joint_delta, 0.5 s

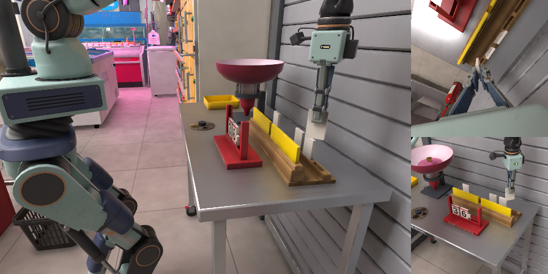R joints 30 59 -28 59 26 68 13, 507 -442 902, 0 0 -100, 93 37 0, 7. Torso joints 350. Base. Camera -26 -778 1076, 50 78 -37, 84 -54 -1

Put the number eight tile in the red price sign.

R494438542589454459297494 B500500500
